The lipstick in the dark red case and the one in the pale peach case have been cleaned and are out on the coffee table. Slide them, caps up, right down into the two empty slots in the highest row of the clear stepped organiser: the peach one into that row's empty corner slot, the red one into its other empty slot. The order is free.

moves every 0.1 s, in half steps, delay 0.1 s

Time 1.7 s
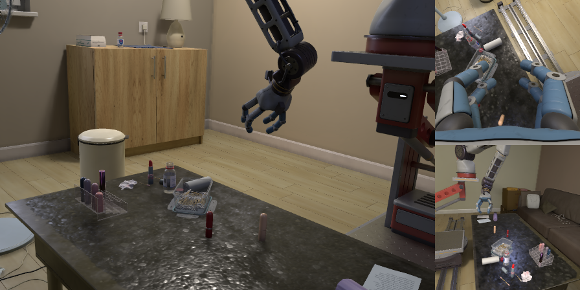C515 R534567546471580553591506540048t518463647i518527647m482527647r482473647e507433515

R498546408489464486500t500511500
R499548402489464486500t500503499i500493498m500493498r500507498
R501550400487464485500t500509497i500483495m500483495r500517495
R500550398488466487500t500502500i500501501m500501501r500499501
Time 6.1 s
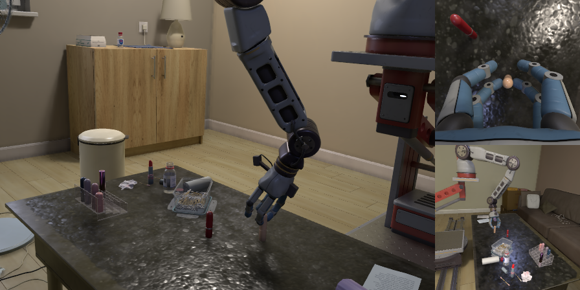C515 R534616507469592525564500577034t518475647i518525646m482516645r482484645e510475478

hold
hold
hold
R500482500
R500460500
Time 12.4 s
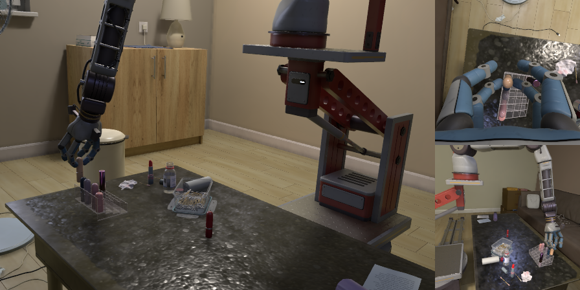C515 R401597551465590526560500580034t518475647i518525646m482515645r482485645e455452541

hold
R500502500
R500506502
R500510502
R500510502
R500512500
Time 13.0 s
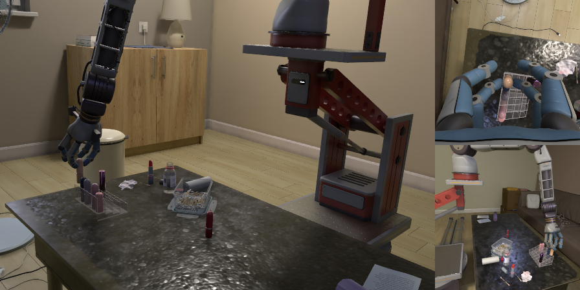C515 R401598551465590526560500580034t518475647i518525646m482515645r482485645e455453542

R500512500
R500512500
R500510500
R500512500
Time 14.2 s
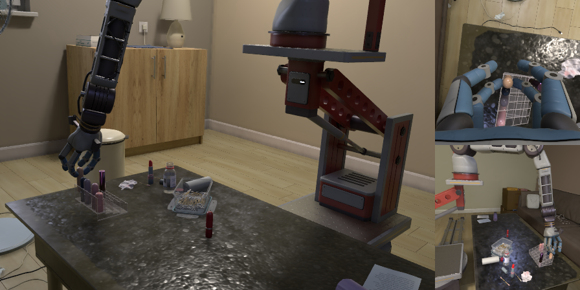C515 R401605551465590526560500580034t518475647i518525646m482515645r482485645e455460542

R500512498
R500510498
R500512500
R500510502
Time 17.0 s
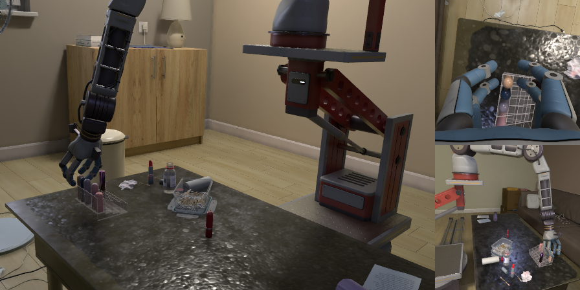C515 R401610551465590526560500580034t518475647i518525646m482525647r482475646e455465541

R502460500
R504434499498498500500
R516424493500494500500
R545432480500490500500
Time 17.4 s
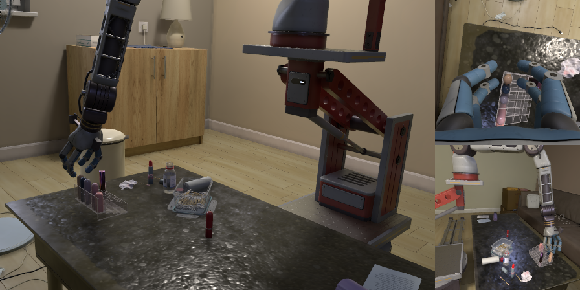C515 R401601551465590525559501581034t518475647i518525646m482525647r482475646e455458542

R576456466500488500500
R598480458500484498500
R603494453500482498500
R605500451500480498500
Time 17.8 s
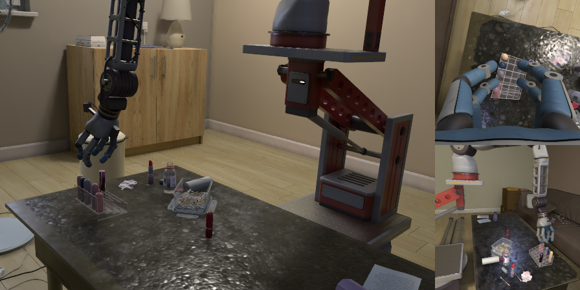C515 R417593544463590522551500586034t518475647i518525646m482525647r482475646e457444536

R605502453500480500500
R603502453500478500500
R603502453498478498500
R603502451498476498500
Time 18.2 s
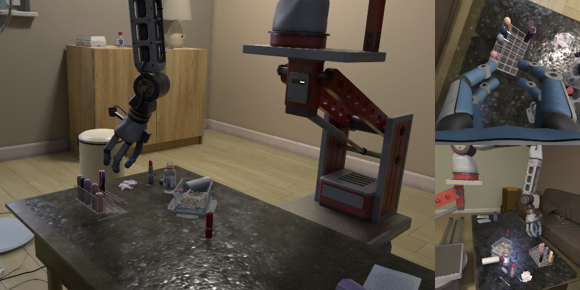C515 R440593533460590515536500593034t518475647i518525646m482525647r482475646e462442522

R605502451500476498500
R605502451500478498500
R603502453500478500500
R603502453498478500500
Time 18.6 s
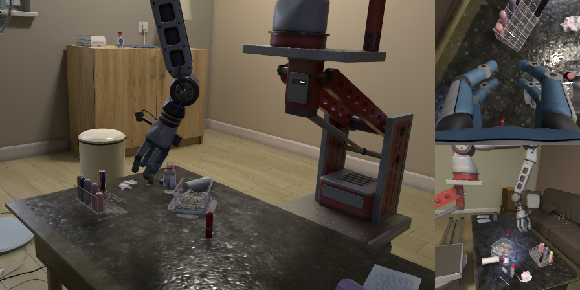C515 R459593524459591509522500597034t518475647i518525646m482525647r482475646e468443511

R605502453500478498500
R605502453500482498500
R603504453500484500500
R596508456498486500500
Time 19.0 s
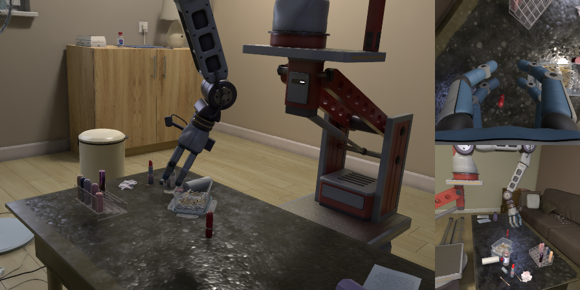C515 R480594514458591504509500600034t518475647i518525646m482525647r482475646e481447493

R585514460498488498500
R567528470500490498500
R547540481
R525542489
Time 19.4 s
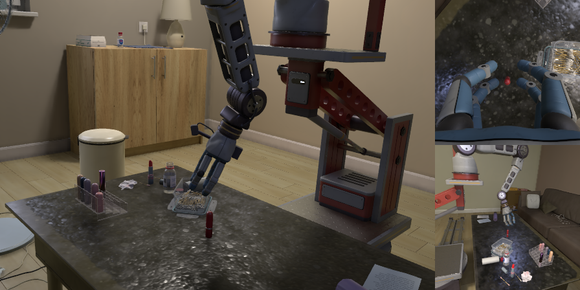C515 R495598507459591500500500600034t518475647i518525646m482525647r482475646e499453476

R511536494
R502522498
R500510500
hold
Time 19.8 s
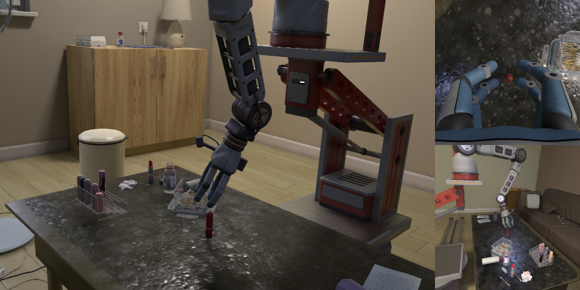C515 R498604506459591500500500600034t518475647i518525646m482525647r482475646e504460473

hold
hold
R502516502
R501534504
R501546504
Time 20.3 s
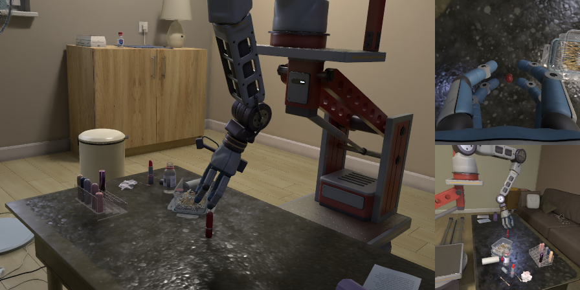C515 R498606507459591500500500600034t518475647i518525646m482525647r482475646e503461473

R499546504
R500540500
R500530500
R502518500
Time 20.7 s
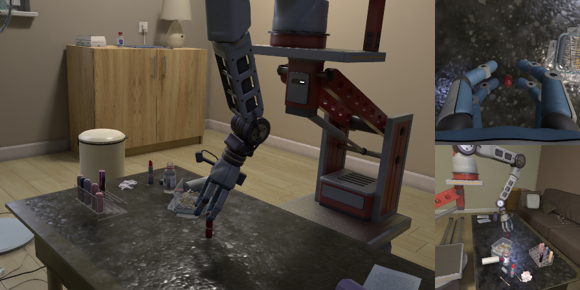C515 R498614507459591500500500600034t518475647i518525646m482525647r482475646e503470474

R500508500
hold
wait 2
Rm500494501r500508500
Rm500488498r500511498
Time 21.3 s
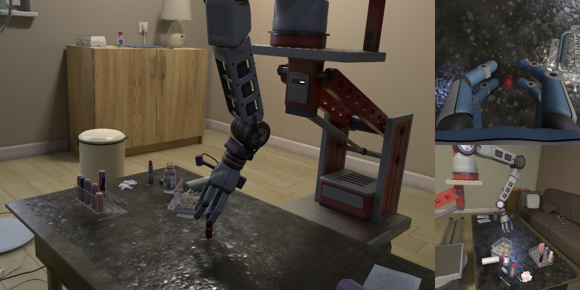C515 R498616507459591500500500600034t518475647i518525646m482525647r482476646e504472474

Rm500488497r500512497
Rm500487496r500512497
Rm500488496r500511497
Rm500487495r500512496
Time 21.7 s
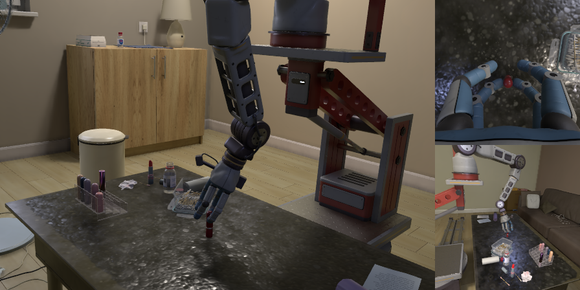C515 R498616507459591500500500600034t518475647i518525646m482515645r482485645e504472474

Rm500488495r500512495
hold
hold
R500482500
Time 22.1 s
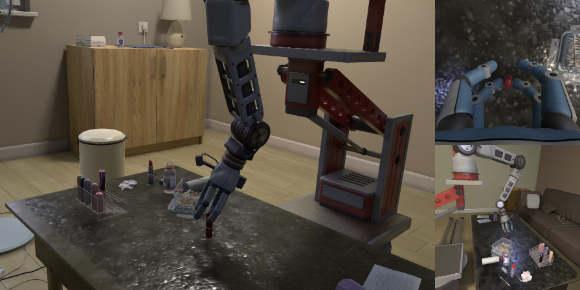C515 R498616507459591500500500600034t518475647i518525646m482514645r482486645e504472474

R500458500
R500432500500502500500
R497416504500506500500
R484402507500510500500
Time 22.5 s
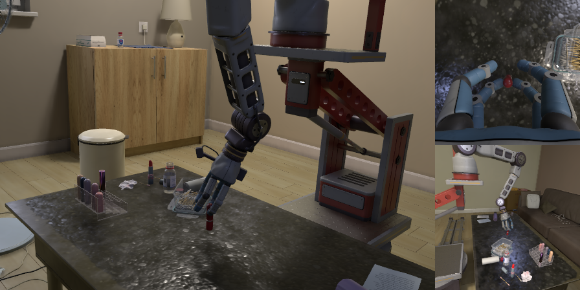C515 R498609507459591500501500600034t518475647i518525646m482514645r482486645e503465473

R467398512500514500500
R441412521500518500500
R419434529500520500500
R401460536500522500500
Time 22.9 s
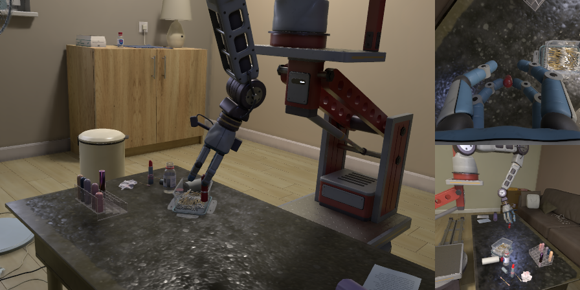C515 R492589509459591503510501600034t518475647i518525646m482514645r482486645e497445479

R395478536500524500500
R391492538500524500500
R390494540502524500500
R388496539502524500500
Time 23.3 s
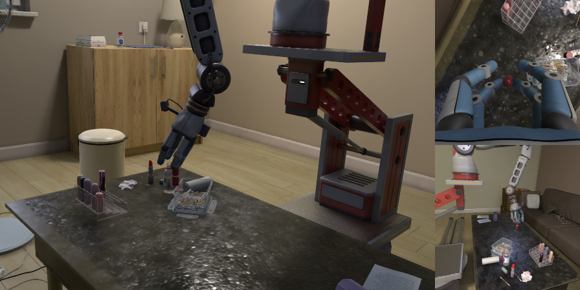C515 R472584517461591510525501597034t518475647i518525646m482514645r482486645e480434497

R390496540500524500500
R390496540500524502500
R390494540500522502500
R391494538500520500500
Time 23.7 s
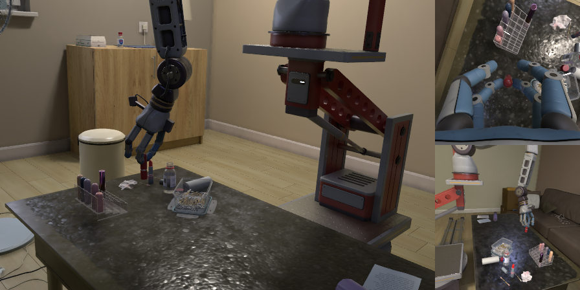C515 R449583525463591516541500591034t518475647i518525646m482514645r482486645e469431513

R391494538500520500500
R397496535500518500500
R406498532500514500500
R421506529500508500500
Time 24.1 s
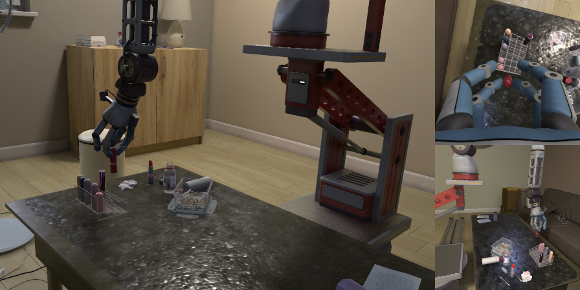C515 R428582533465591521554500584034t518475647i518525646m482514645r482486645e463432525

R435514522500506500500
R458522514
R476524508
R491518504
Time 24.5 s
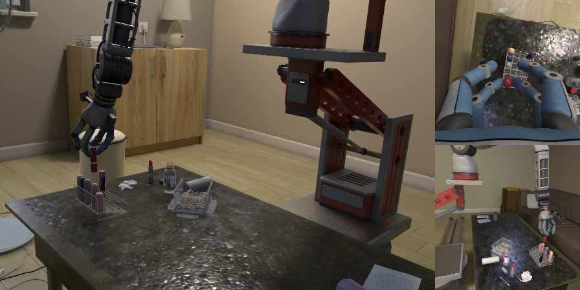C515 R414585537467592523558500582034t518475647i518525646m482514645r482486645e460436531

hold
R498500500
hold
hold
hold
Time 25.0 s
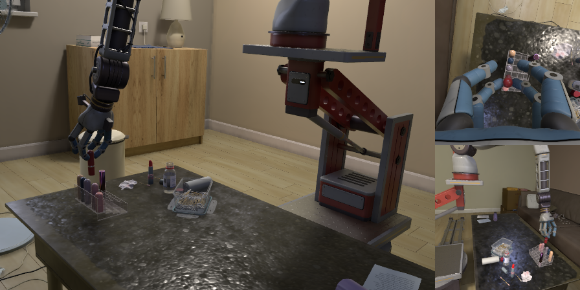C515 R413587538467591523558500582034t518475647i518525646m482514645r482486645e459439532

R500514500502500502500
R498526500501500504500
R500538500501500504500
R498538500501500504500
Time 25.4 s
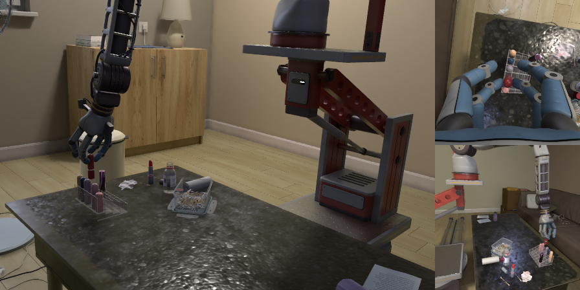C515 R413590538465591524558501582034t518475647i518525646m482514645r482486645e459442531

R500536498
R500526498
R500516500
hold
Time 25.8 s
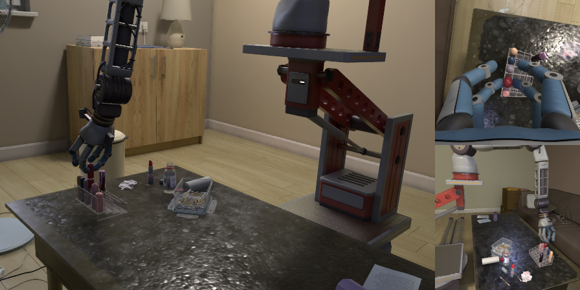C515 R413597538464590524558501582034t518475647i518525646m482514645r482486645e458448530

hold
R500500500
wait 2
R502502500
R502506500
R502510502
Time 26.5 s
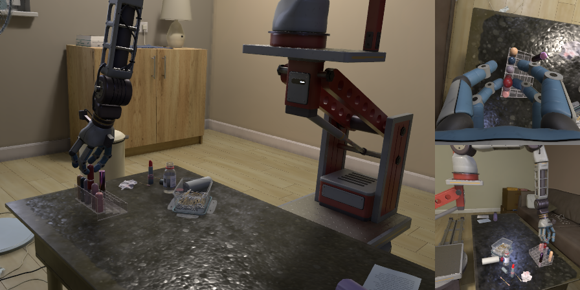C515 R413598538464590524558501582034t518475647i518525646m482514645r482486645e458450530

R500510500
R500510500
R500512500
R500512500
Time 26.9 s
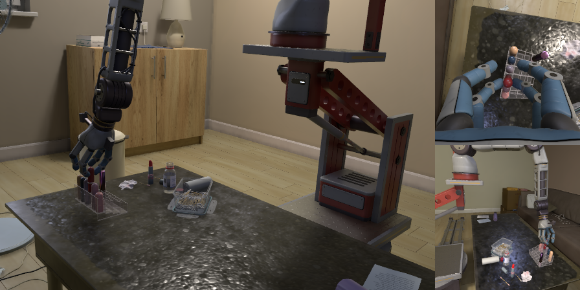C515 R413600538464590524557501582034t518475647i518525646m482514645r482486645e458451530

R500512500
R500510500
R500512500
R500512500
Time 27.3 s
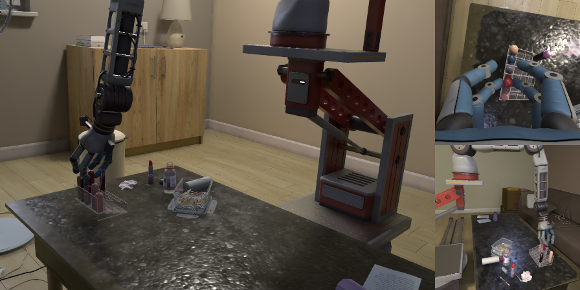C515 R413602538464590524557501582034t518475647i518525646m482514645r482486645e458454530

R500512500
R500510500
R500510500
R500512500
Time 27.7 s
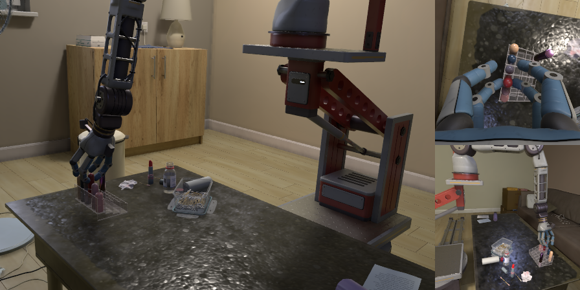C515 R413604538464590524557501582034t518475647i518525646m482514645r482486645e458456530

R500512500
R500512500
R500512500
R500512500
